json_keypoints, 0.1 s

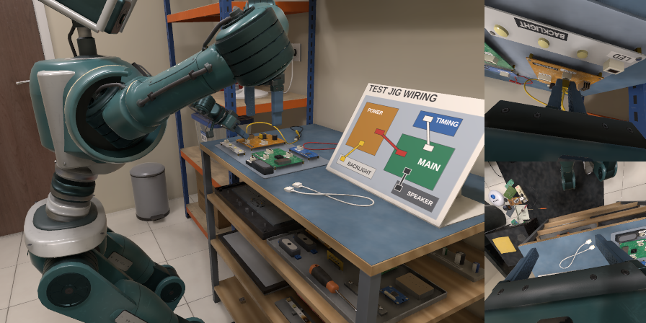R 356 -215 252, 0 0 -100, 0 100 0, 110. L 568 328 47, 73 -2 -68, 0 100 -4, 13. Base. Camera -26 -912 424, 40 85 -33, 90 -44 -4
{"right": {"points": [355.2, -215.4, 372.2, 355.5, -280.3, 252.2, 355.5, -150.3, 252.2]}, "left": {"points": [480.4, 330.7, 128.4, 568.3, 344.1, 46.2, 568.4, 311.3, 47.5]}, "base": [0.0, 0.0, 0.000]}

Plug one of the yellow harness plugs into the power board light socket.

{"right": {"points": [356.6, -214.9, 371.9, 356.8, -280.0, 251.9, 356.8, -150.0, 251.9]}, "left": {"points": [481.9, 333.6, 121.5, 568.2, 338.8, 37.6, 568.2, 318.8, 38.9]}, "base": [0.2, 0.1, -0.001]}
